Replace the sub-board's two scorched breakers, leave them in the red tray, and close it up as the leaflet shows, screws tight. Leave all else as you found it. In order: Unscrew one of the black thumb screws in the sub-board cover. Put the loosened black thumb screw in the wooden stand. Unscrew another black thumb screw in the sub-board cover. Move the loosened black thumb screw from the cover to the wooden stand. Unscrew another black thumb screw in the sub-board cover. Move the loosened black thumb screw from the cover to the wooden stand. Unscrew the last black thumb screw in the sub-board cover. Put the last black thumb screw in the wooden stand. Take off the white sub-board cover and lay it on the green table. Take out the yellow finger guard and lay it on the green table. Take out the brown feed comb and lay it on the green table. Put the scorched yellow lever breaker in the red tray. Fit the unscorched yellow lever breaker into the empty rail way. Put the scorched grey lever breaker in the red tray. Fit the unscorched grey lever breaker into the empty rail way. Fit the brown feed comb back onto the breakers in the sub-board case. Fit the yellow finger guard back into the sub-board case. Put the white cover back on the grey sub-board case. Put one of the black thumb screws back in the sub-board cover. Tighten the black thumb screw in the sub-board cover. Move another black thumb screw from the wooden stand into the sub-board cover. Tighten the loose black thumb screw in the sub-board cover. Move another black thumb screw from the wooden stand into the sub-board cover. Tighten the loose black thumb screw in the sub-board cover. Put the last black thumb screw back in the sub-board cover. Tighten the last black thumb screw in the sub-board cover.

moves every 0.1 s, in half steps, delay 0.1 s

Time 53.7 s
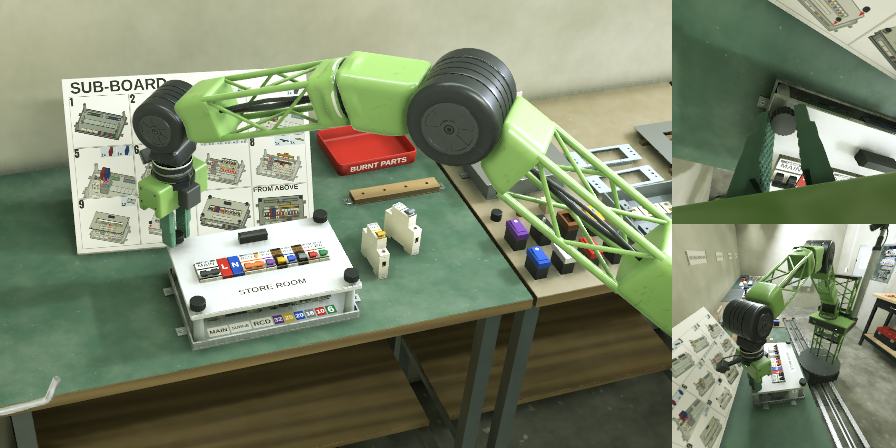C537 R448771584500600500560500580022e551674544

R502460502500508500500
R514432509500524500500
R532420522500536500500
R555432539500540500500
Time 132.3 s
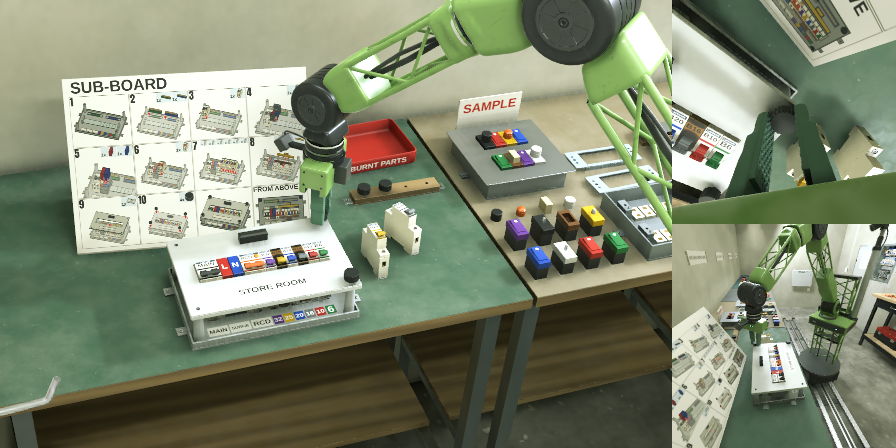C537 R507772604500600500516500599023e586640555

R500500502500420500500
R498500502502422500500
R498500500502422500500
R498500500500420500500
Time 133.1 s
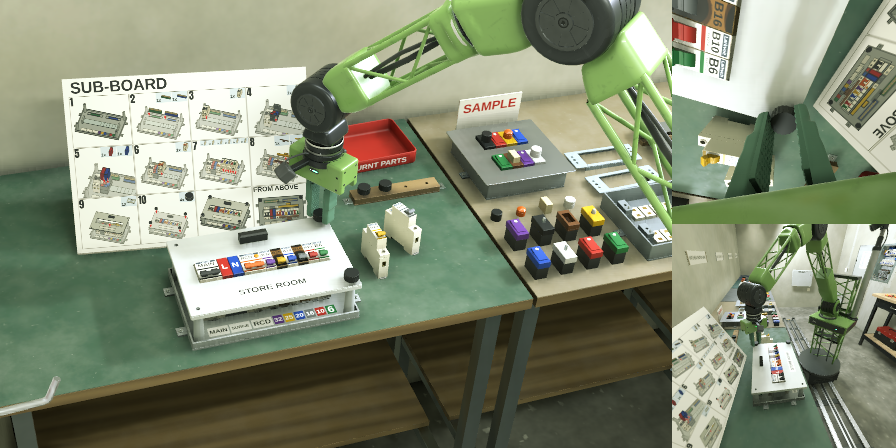C537 R507772604500600500412500548023e586640555

R498500500500420500500
R498500500500420500500
R498500500500422500500
R500500500500422500500
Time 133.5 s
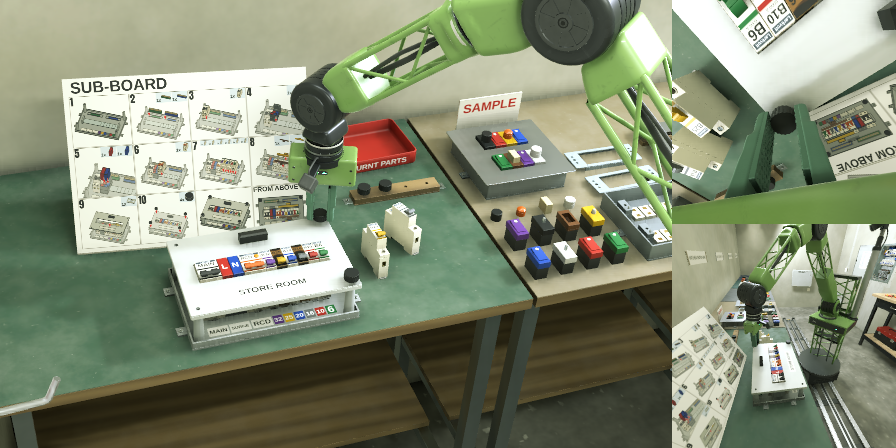C537 R507772604500600500401500489023e586640555

R500500500500420500500
R500500500500420500500
R498500500500426500510
R498500500500454500508
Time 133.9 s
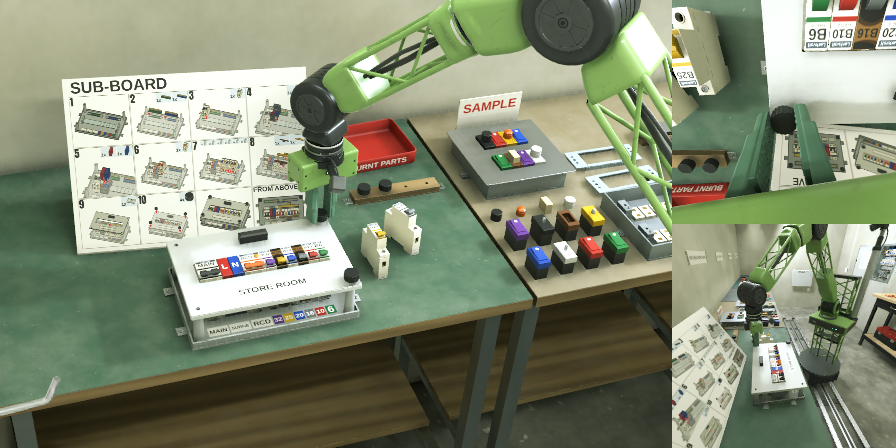C537 R507772604500600500424500435023e586640555

R500500500
hold
hold
hold
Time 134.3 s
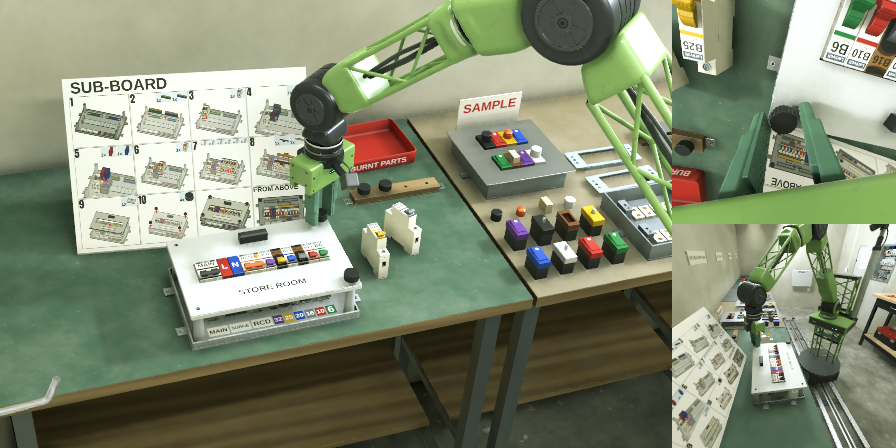C537 R507772604500600500433500425031e586640555

R500500500500534500500
R500500500500568500500
R500500500500578500500
R500500500500580500500
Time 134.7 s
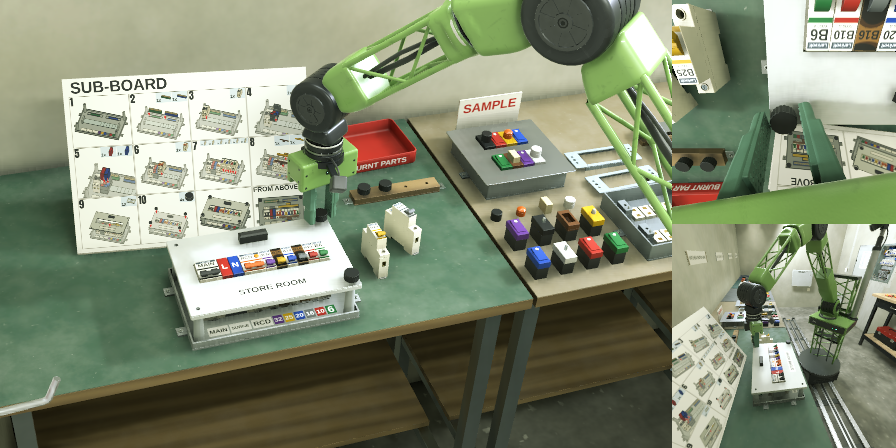C537 R507772604500600500413500451031e586640555

R500500500500580500500
R500500500500578500500
R500500500500578500500
R500500500500580500500
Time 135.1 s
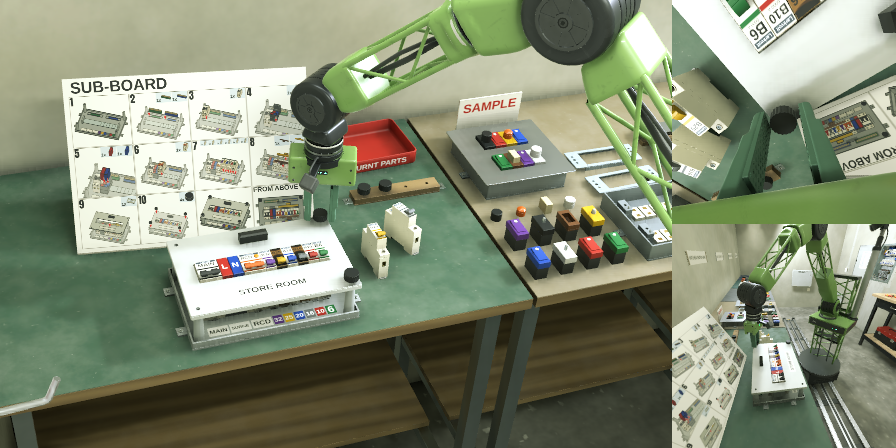C537 R507772604500600500402500517031e586640555

R500500500500580500500
R500500500500578500500
R500500500500578500500
R500500500500578500500
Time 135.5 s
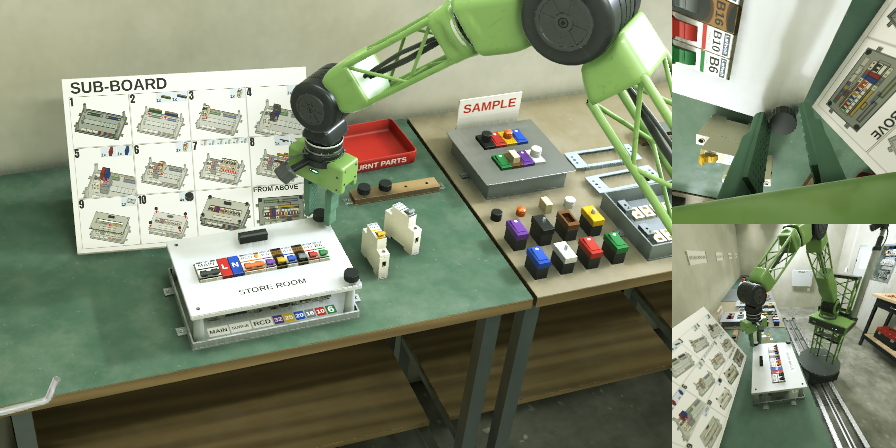C537 R507772604500600500429500571031e586640555

R500500500500578500500
R500500500500580500500
R500500500500580500500
R500500500500578500500
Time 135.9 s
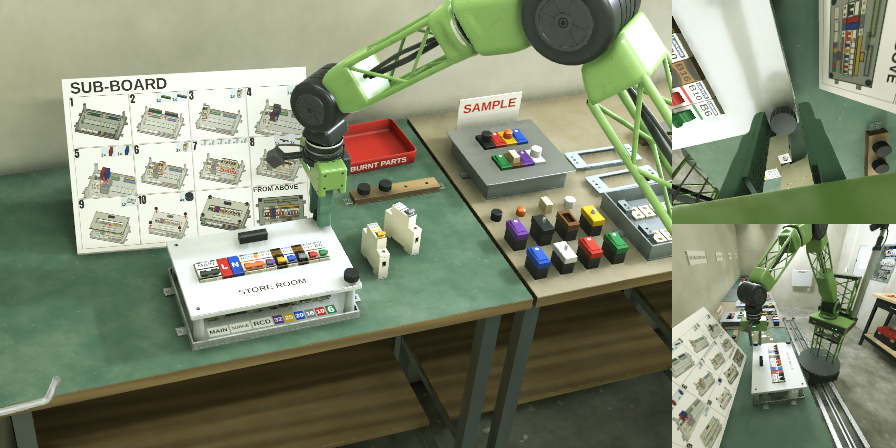C537 R507772604500600500483500599031e586640555

R500500500500578500500
R500500500500580500500
R500500500500580500500
R500500500500578500500
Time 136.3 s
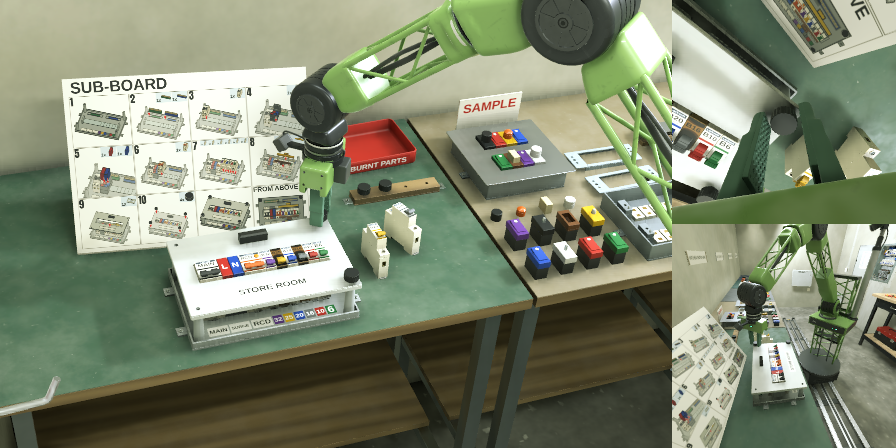C537 R507772604500600500542500591031e586640555

R500500500500578500500
R500500500500580500500
R500500500500580500500
R500500500500578500500
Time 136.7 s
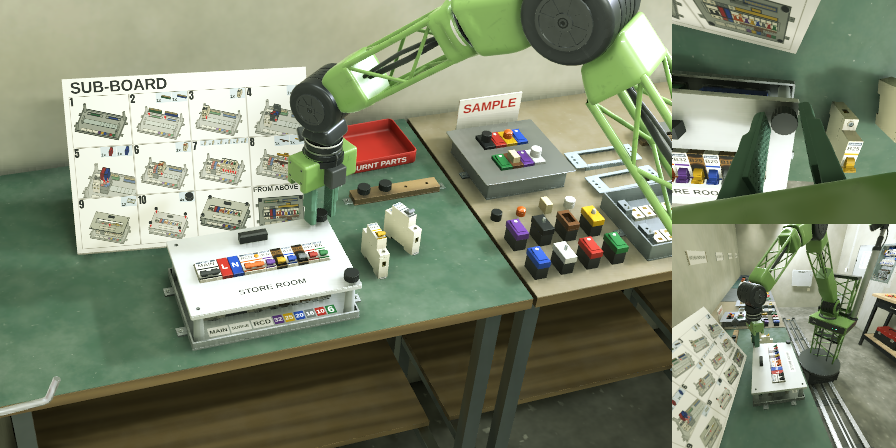C537 R507772604500600500587500550031e586640555

R500500500500578500500
R500500500500578500500
R500500500500580500500
R500500500500580500500
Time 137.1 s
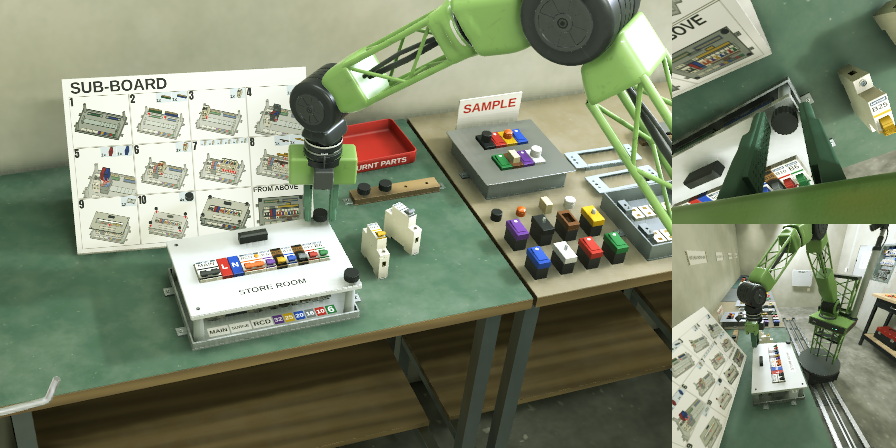C537 R507772604500600500600500491031e586640555

R500500500500578500500
R500500500500578500500
R500500500500580500500
R500500500502580500500
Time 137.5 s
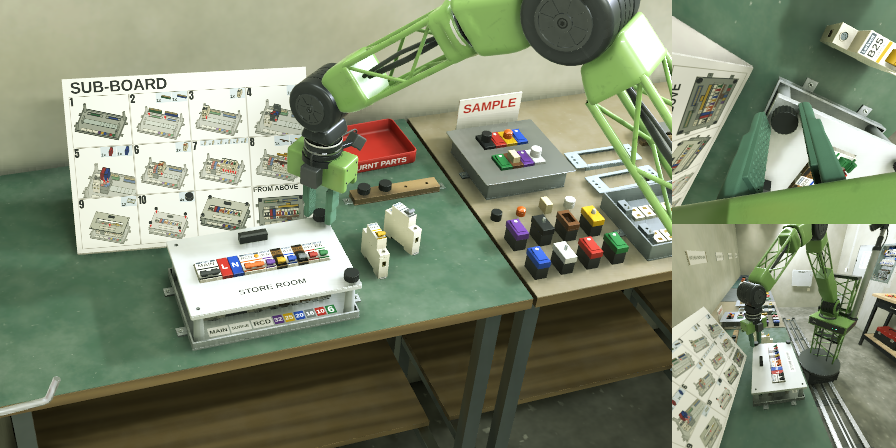C537 R507772604500600500577499436031e586641555

R500500500502578500500
R500500500500578500500
R500500500500578500500
R500500500500578500500
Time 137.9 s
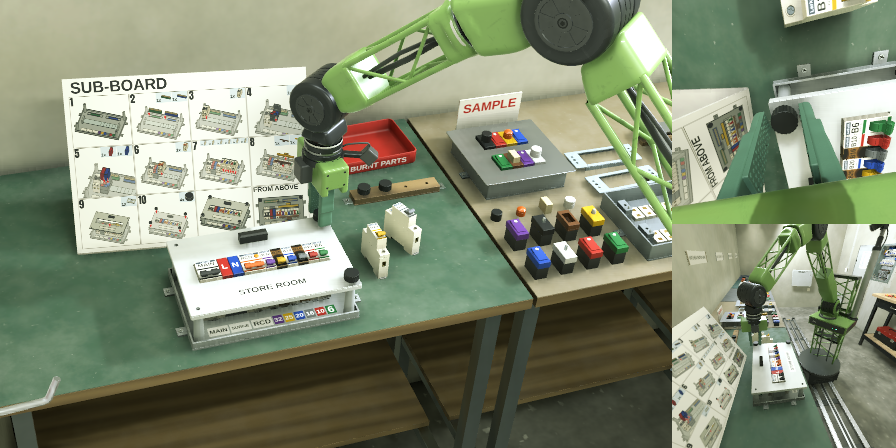C537 R507772604500600500526500404031e586640555

R500500500500580500500
R500502500500580500500
R500500500500574500500
R500500500500544500500
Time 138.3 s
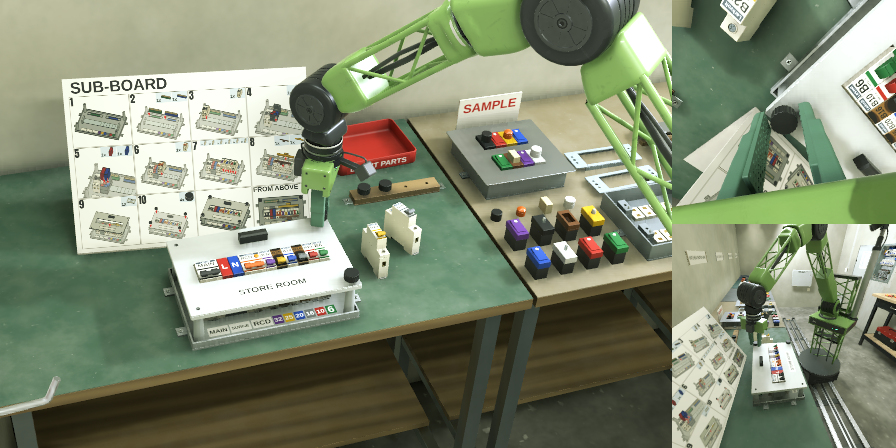C537 R507772604500600500468500405031e586641555

R500500500500514500500
hold
hold
R500500500500466500479
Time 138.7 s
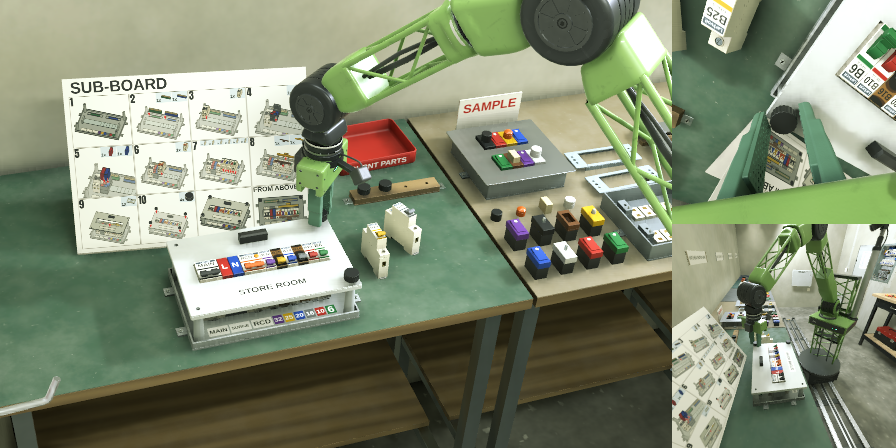C537 R507772604500600500462500408031e586641555

R500500500500432500500
R500500500500422500500
R500500500500422500500
R500500500500420500500
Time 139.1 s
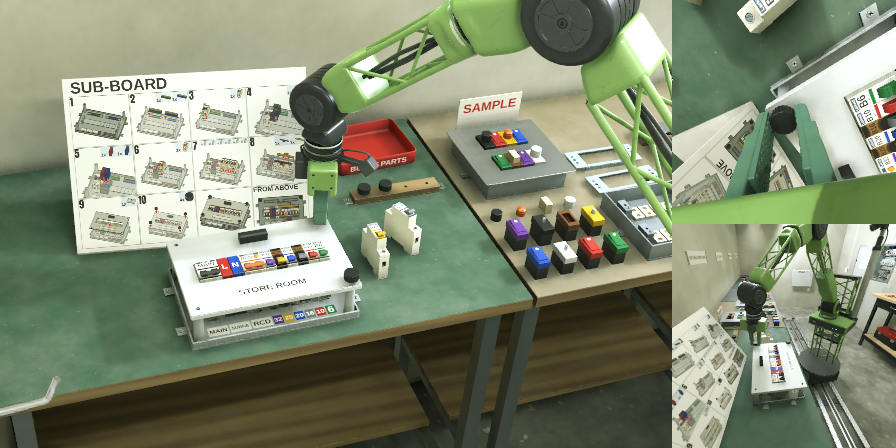C537 R507772604500600500516500401023e586641555

R500500500500420500500
R500500500500422500500
R500500500500422500500
R500500500500420500500
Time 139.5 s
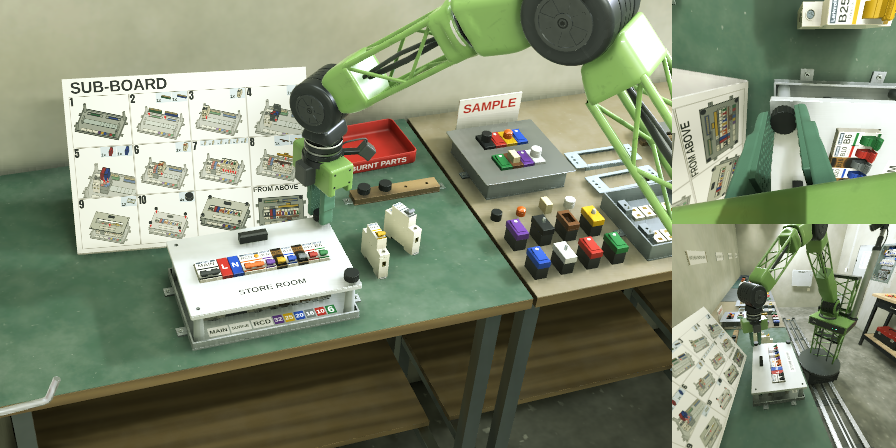C537 R507772604500600500570500428023e586640555

R500500500500420500500
R500500502500422500500
R500500502500422500500
R500500502500420500500
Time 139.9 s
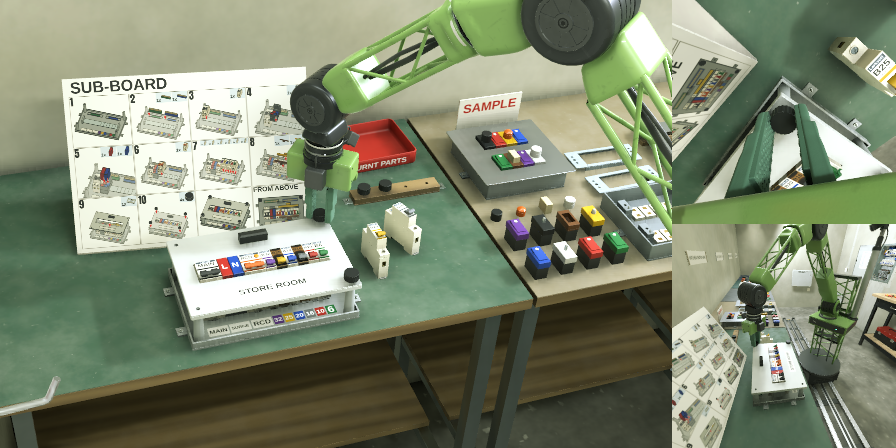C537 R507772604500600500598500481023e586640554

R500500502500420500500
R500500502500422500500
R500500502500422500500
R500500502500420500500
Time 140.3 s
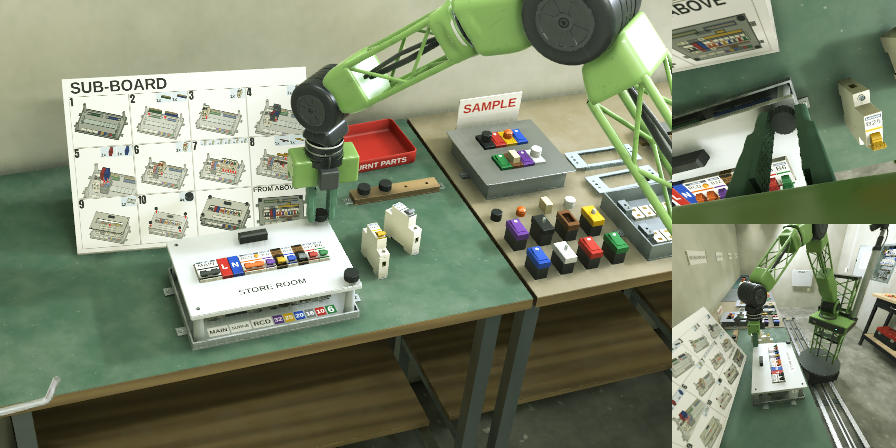C537 R507772604500600500591500541023e586640555

R500500502500420500500
R498500502500422500500
R498500502500422498500
R498500502500420500500
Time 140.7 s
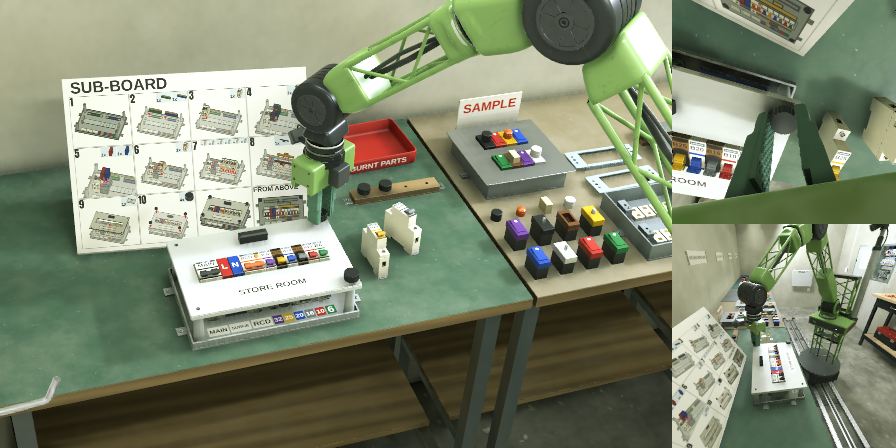C537 R507772604500600500551500586023e586640555

R498500502500420500500
R498500502502422500500
R498500502500422500500
R498500502500420500500
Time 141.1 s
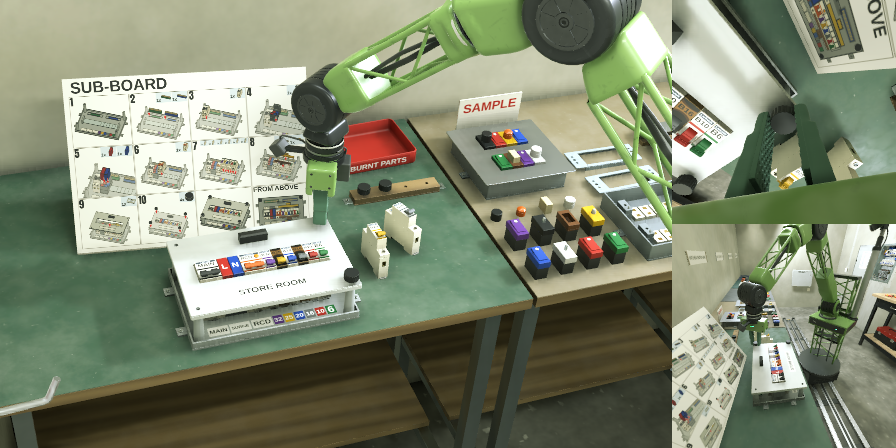C537 R507772604500600500493500600023e586640555

R498500502502420500500
R498500500502422500500
R498500500500422500500
R498500500500420500500
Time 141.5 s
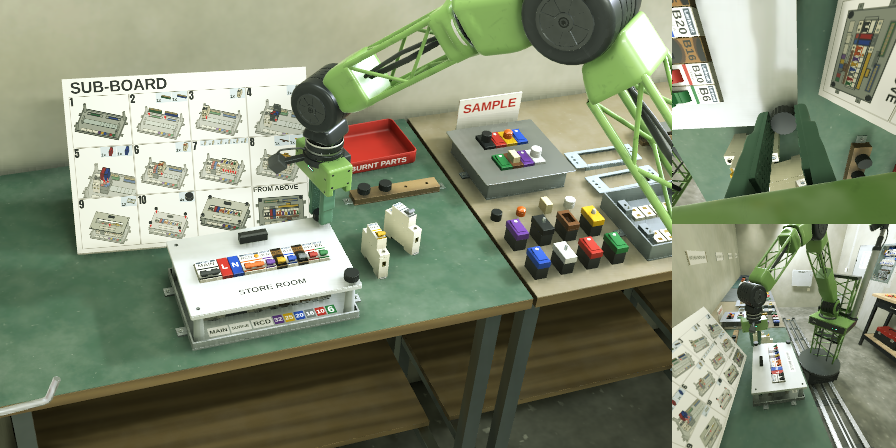C537 R507772604500600500443500582023e586640555

R498500500500420500500
R498500500500422500500
R498500500500422500500
R498500500500420500500
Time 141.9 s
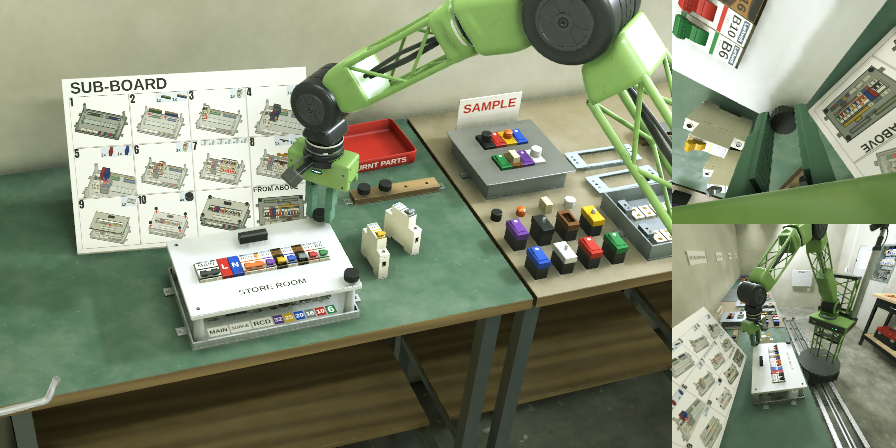C537 R507772604500600500404500528023e586640555

R498500500500420500500
R498500500500422500500
R498500500500422500500
R498500500500422500500
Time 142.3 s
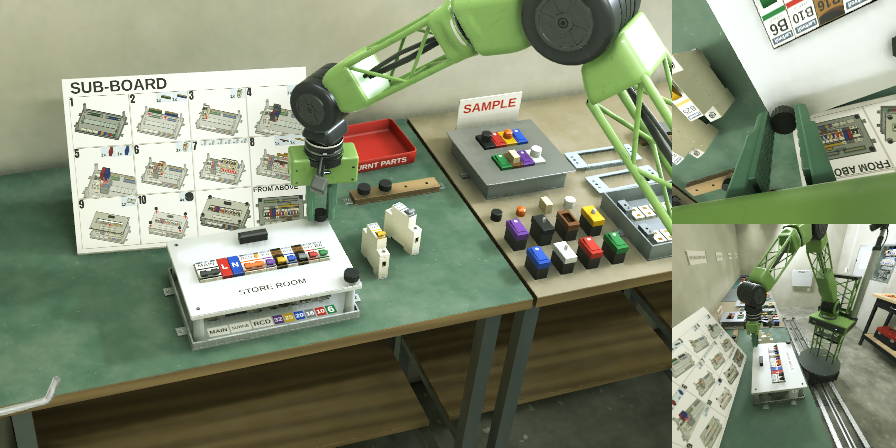C537 R507772604500600500405500468023e586640555

R500500500500420500500
R500500500500426500510
R500500500500456500508
R500500498500484500500
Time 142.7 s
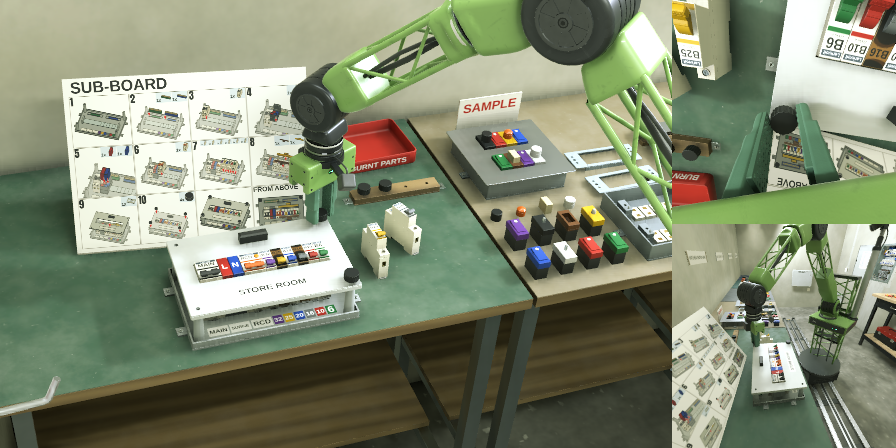C537 R507772604500600500432500426032e586640555

hold
hold
hold
R500500500500536500500
R500500502500568500500
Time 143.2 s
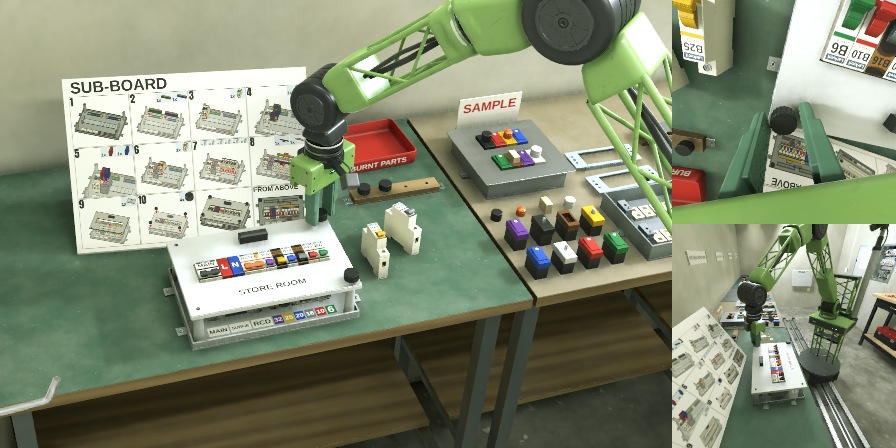C537 R507772604500600500431500428031e586640555

R500500502500578500500
R500500500500580500500
R500500498500580500500
R500500500500578500500
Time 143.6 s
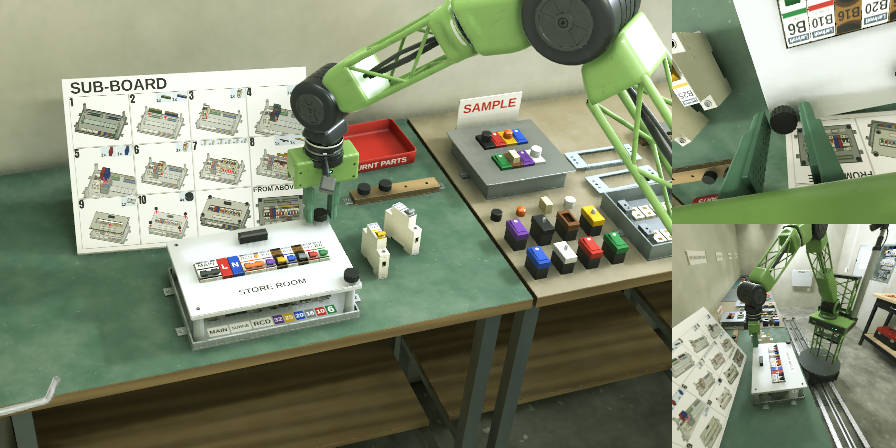C537 R507772604500600500402500480031e586640555

R500500500500578500500
R500500500500580500500
R500500500500580500500
R500500500500578500500
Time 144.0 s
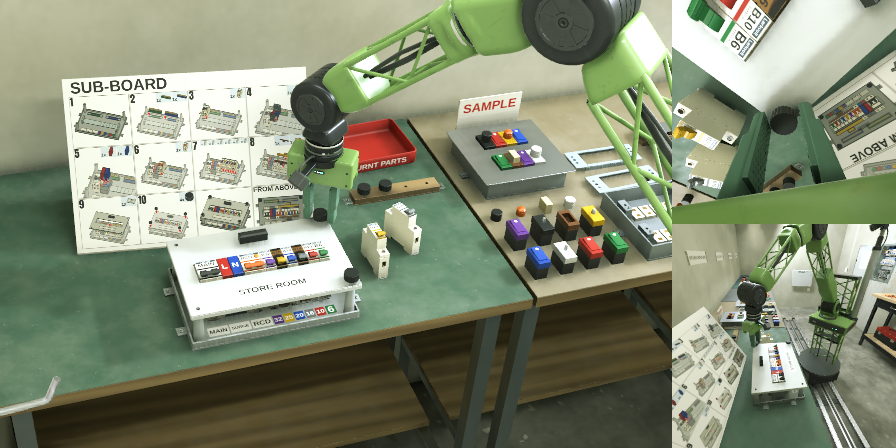C537 R507772604500600500408500540031e586640555

R500500500500578500500
R500500500500578500500
R500500500500580500500
R500500500500580500500
